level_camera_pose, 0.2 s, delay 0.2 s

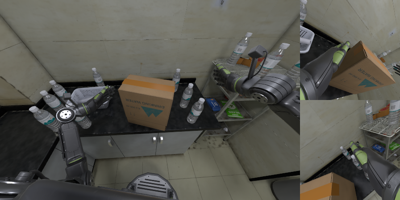R 255 276 394, -68 51 52, 66 12 74, 30, tips 56 104 74, 27 144 97, 4 153 102, -18 144 98, -40 123 85. L -194 400 384, 98 16 11, 12 -7 -99, 29, tips 55 -104 74, 27 -144 97, 4 -153 102, -18 -145 97, -40 -122 85. Base. Head 7 46. Camera 1435, 0 73 69, 100 0 0
R564569348432551552566512574030t500500500i500500500m500500500r500500500l500500500 L452600346598516511512493401029t500500500i500500500m500500500r500500500l500500500 B500500500 E500500

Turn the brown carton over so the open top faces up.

R541585340425529559564515575030t501500500r501500500l500500501 L462606344599506511512485402029m501500500
